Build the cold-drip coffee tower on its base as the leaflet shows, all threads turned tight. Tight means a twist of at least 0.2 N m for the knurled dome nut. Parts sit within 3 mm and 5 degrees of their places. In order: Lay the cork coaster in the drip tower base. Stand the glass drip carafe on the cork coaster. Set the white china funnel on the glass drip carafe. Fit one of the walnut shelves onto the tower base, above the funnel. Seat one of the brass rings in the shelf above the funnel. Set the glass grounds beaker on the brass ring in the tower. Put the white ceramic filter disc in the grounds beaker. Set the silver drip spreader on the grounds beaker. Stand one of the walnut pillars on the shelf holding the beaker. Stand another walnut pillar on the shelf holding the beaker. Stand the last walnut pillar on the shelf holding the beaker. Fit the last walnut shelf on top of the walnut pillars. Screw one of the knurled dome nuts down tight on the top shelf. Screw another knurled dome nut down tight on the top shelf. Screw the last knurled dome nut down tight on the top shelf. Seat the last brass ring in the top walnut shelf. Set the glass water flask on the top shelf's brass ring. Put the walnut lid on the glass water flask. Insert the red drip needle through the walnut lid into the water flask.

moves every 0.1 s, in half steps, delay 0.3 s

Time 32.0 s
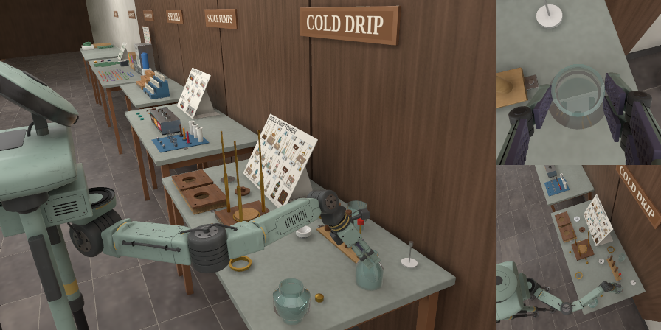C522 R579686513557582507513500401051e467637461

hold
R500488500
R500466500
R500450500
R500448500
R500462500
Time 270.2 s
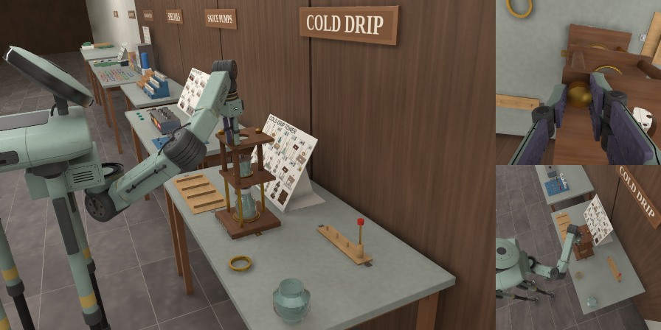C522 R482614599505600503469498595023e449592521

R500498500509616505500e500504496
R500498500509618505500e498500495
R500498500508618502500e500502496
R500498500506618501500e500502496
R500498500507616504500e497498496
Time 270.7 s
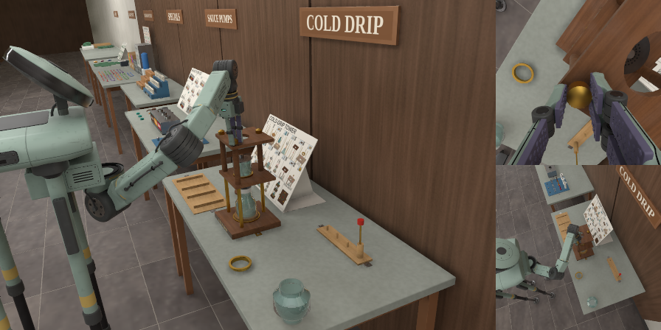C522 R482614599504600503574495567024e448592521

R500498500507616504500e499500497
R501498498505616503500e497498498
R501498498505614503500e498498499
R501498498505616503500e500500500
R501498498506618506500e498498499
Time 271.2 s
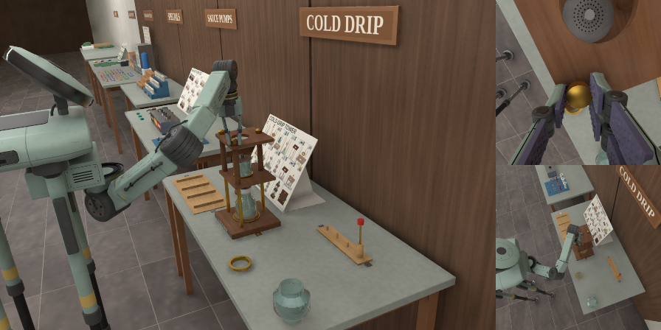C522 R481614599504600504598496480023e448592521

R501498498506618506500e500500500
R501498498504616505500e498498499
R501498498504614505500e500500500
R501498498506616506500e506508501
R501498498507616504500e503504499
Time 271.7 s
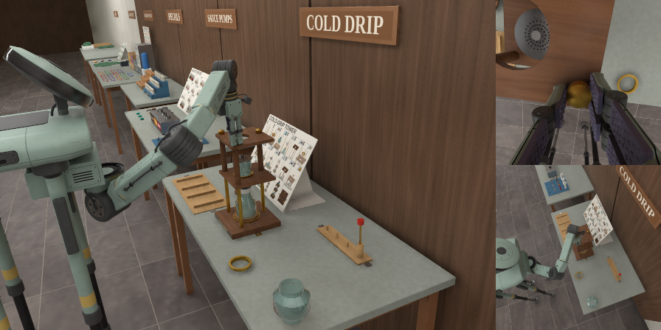C522 R482614599505600504532502405023e448591521

R501498498507618504500e501502498
R501498498505614503500e501502498
R501498498506616506500e497496498
R499498497506616506500e487484495
R499498497506618506500e487484495
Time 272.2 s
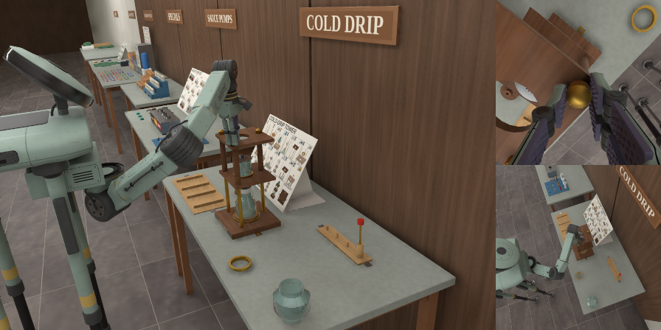C522 R482614599505600503434506426023e449592521

R499498497504608505500e492492498
R498498499503578504500e497496501
R498498499502542501500
R498498499500516500500
hold
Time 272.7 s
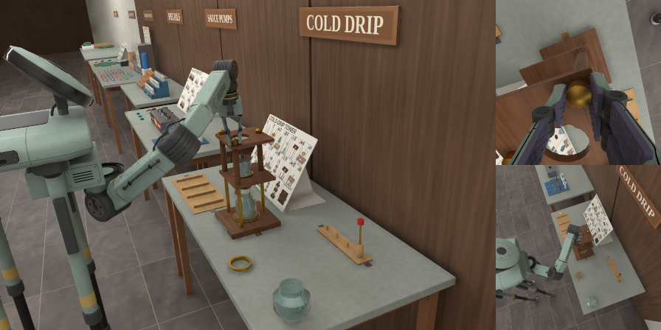C522 R482614599504600504401504510023e446590520

hold
R498498499500498500510
R498498499500492500500
R500500500497454498500e518522505
R502502501495412497500
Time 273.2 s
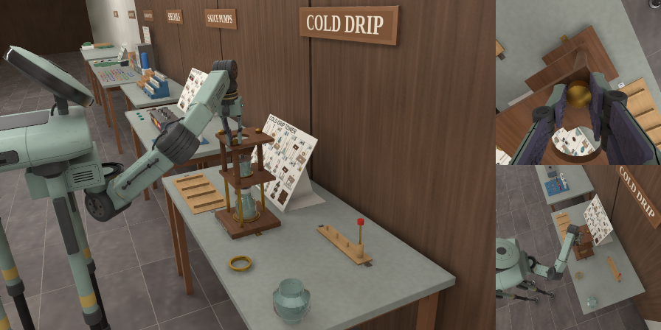C522 R482614599505600504402504517025e446589520

R502502501495388497500
R500500500494386494500
R498500499494384494500
R500500500494384494500e512518507
R502502501496384495500e503506502
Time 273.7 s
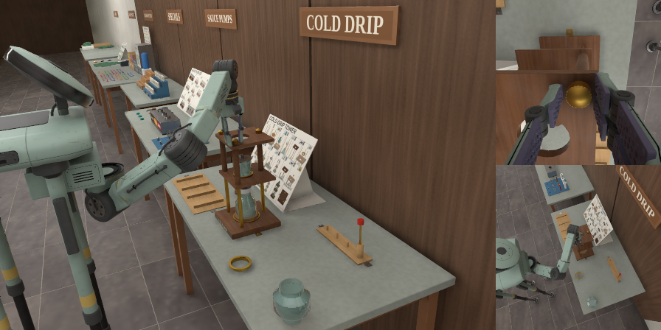C522 R482614599505600504416506446033e452596522

R500500500496384495500e500498500
R498500499494384494500e500498500
R500500500494386494500e500498500
R500500500494384494500e500500500
R500500500496386495500e500500500
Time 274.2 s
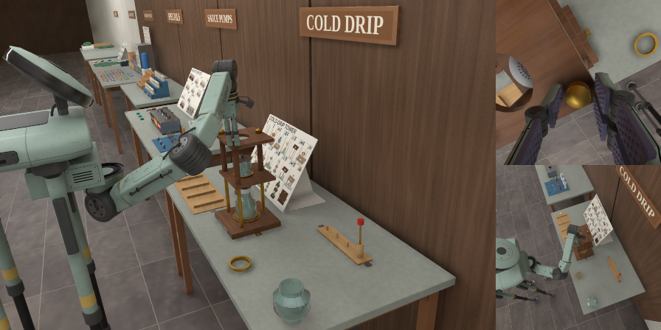C522 R482614599505600504505504400033e453599523

R500500500496384495500e500500500
R500500500496382495500e500500500
R500500500494384494500e500500500
R500500500494384494500e500500500
R500500500494384494500e500500500
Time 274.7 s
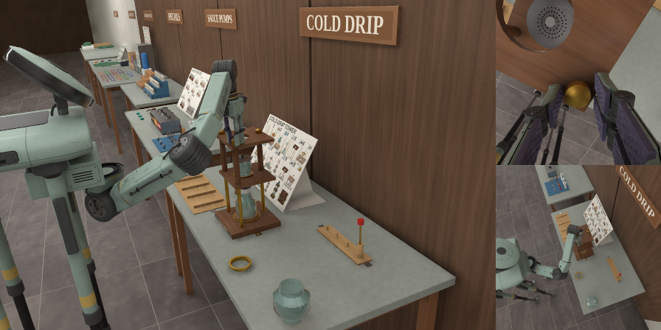C522 R482614599505600504589498454033e453599523

R500500500496384495500e500500500
R500500500495384497500e500500500
R500500500495384497500e500500500
R500500500494386494500e500500500
R500500500494386494500e500500500
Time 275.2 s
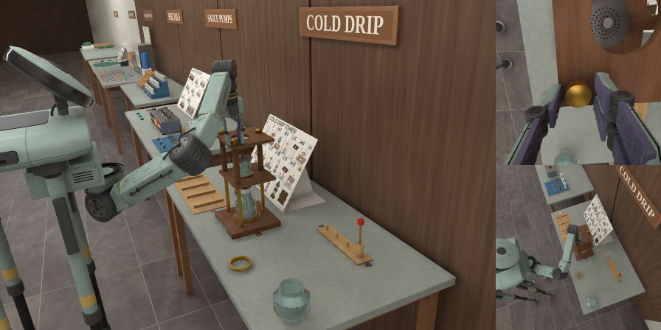C522 R482614599505600504583494555033e454599523

R500498500496384495500e500500500
R500500500496382495500e500500500
R500500500496384495500e498500499
R500500500494386494500e498498499
R500500500494386494500e500498500
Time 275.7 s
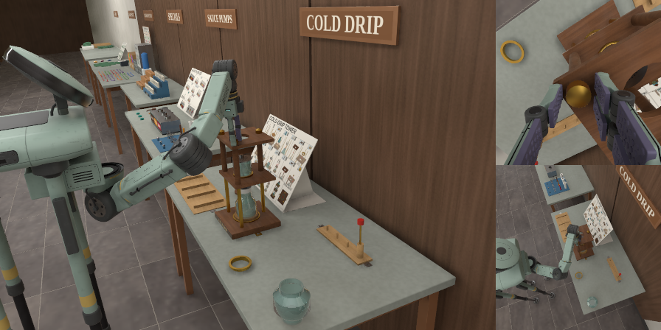C522 R482614599504600504494496600033e454599523

R500500500496390495482e500500500
R500500500497422498500
Re497496501
R500500500502532501500
R500500500503586502500
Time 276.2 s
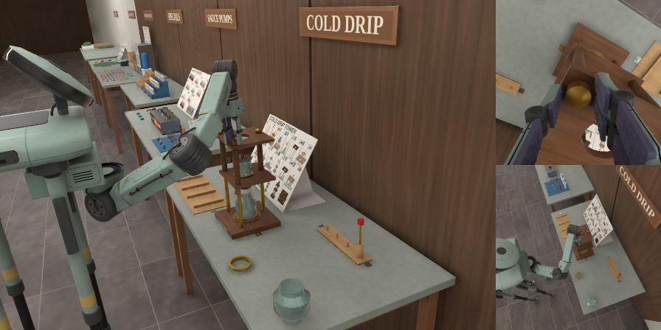C522 R482614599504600504416501554029e454599523

R500500500504612505500
R500500500506616506500
R500500500506614506500e485482494
R500500500507614504500e497498496
R502498501507614504500e499500497
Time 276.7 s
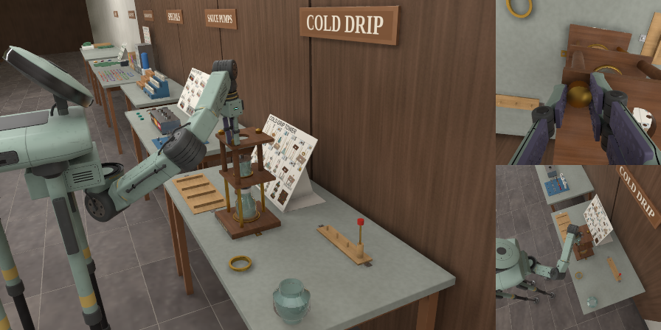C522 R482614599505600503468498595023e449592521

R502498501509618505500e502504497
R502498501507614504500e498502495
R502498501507616504500e500502496
R502498501508616502500e500502496
R502498501508614502500e496498495
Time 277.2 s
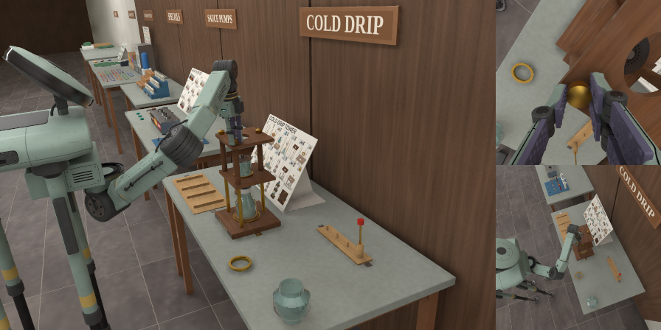C522 R482614599504600503566495575023e448592521

R503498499505614503500e499500497
R503498499505614503500e499500497
R501498498505614503500e499500497
R501498498505616503500e498500499
R501498498504616505500e496496500
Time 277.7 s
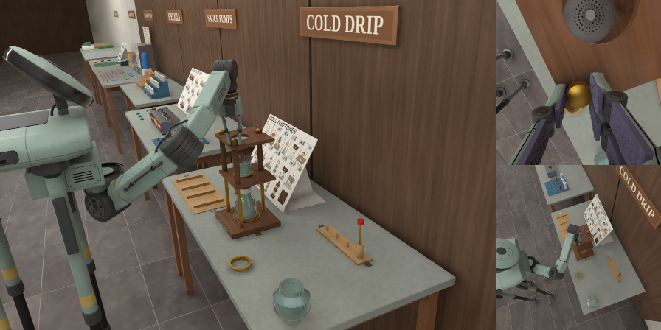C522 R482614599504600504598497481023e448592521

R501500498504618505500e500500500
R501500498504614505500e498498499
R501500498506618506500e501500498
R501500498506616506500e501504498
R499500497506614506500e503504499
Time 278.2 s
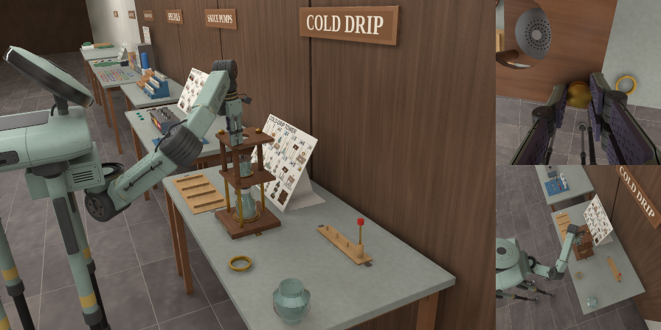C522 R482614599505600503533502405023e448591521

R498500499506616506500e503506499
R498500499507618504500e504506497
R498500499507614504500e499500497
R498500499506614506500
R500500500506616506500e487484495
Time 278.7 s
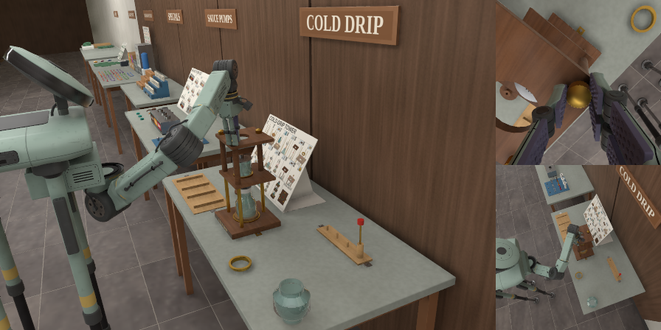C522 R482614599505600503434506425023e448592521

R500498500504610505500e496494500
R500498500503576502500
R500498500503542502500e500500500
R499498502502516501500
hold
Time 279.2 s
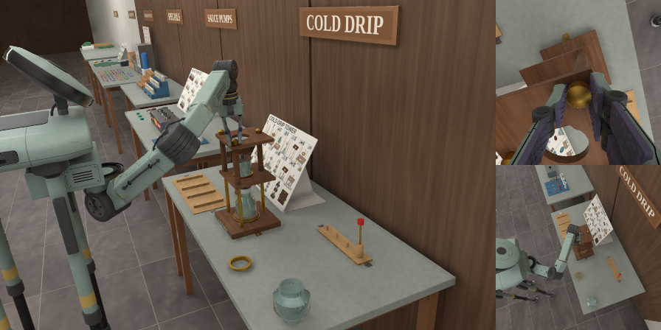C522 R482614599505600503400504508023e446589521

hold
R500498500500500500510
R500498500500494500500
R500498500498454499500
R500502500497410496500
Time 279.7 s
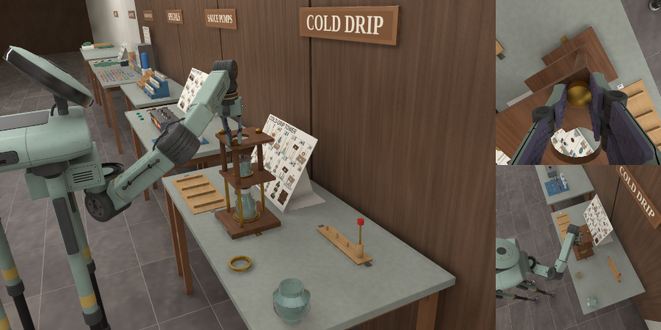C522 R482614599505600504401504516024e446589521

R500502500496388495500e532540509
R500500500494388494500
R499500502494386494500
R500502500494386494500e512516507
R500502500494382494500e503504502
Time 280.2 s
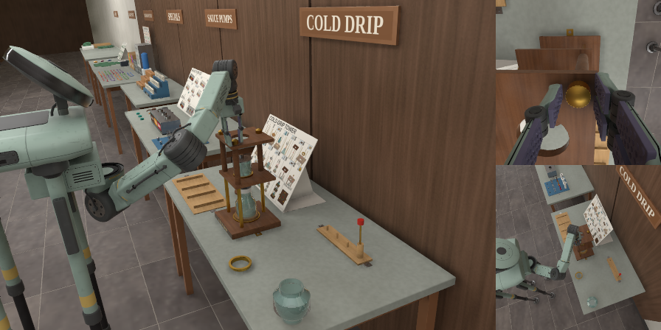C522 R482614599505600504417506445033e452596522

R500500500494382494500e498498499
R500498500496384495500e500498500
R500500500495386497500e500500500
R500500500494382494500e500500500
R500500500494384494500e498500499
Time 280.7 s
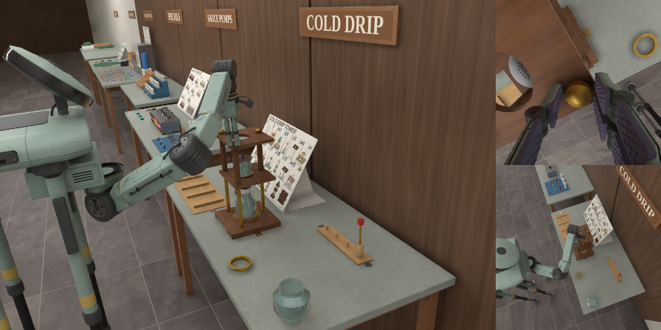C522 R482614599505600504505504400033e454599523

R500500500496386495500e498500499
R500500500496384495500e500500500
R500500500496386495500e500500500
R500500500494386494500e500500500
R500500500494382494500e500500500
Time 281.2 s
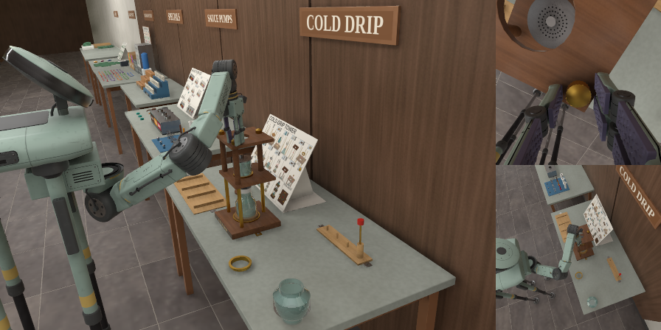C522 R482614599505600504590498455033e453599523

R500500500496384495500e500500500
R500500500496384495500e500500500
R501500498494384494500e500500500
R500500500494386494500e500498500
R500500500495384497500e500500500
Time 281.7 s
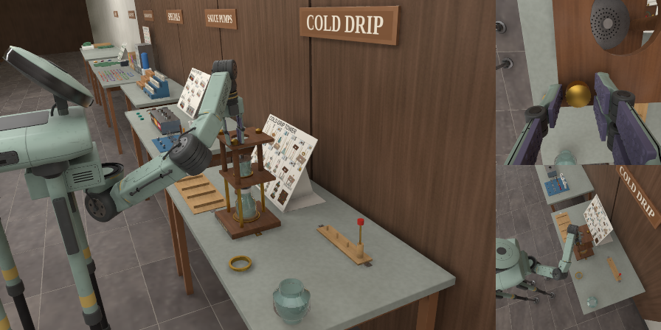C522 R482614599505600504583494555033e453599523

R500500500495384497500e500500500
R500500500494384494500e500500500
R500500500494386494500e500500500
R500500500496384495500e498500499
R500500500496384495500e498500499
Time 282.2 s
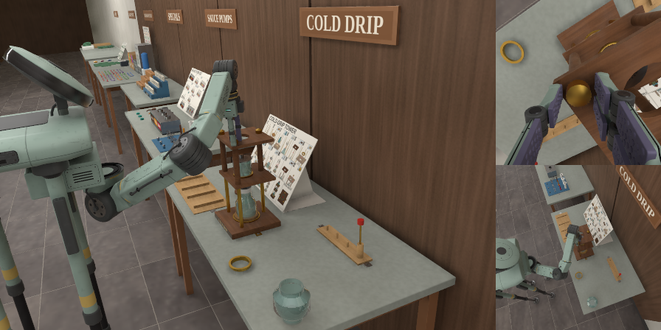C522 R482614599504600504495496600033e454599523

R500500500496388495482e498498499
R500498500496422495500
hold
R500500500502530501500e490486494
R500500500504584505500
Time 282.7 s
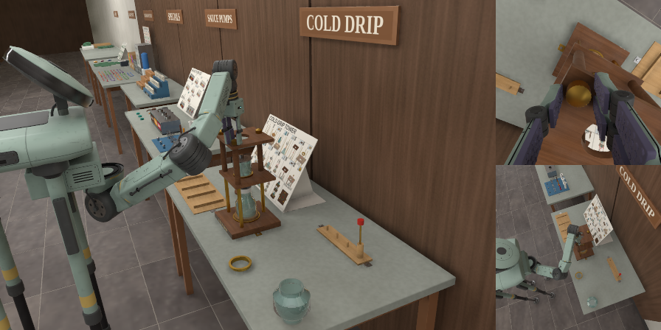C522 R482614599505600504416502554027e454599523

R500500500504610505500
R500500500506618506500
R500500500506618506500e486482492
R500500500506616506500e497498496
R500500500507616504500e497500496
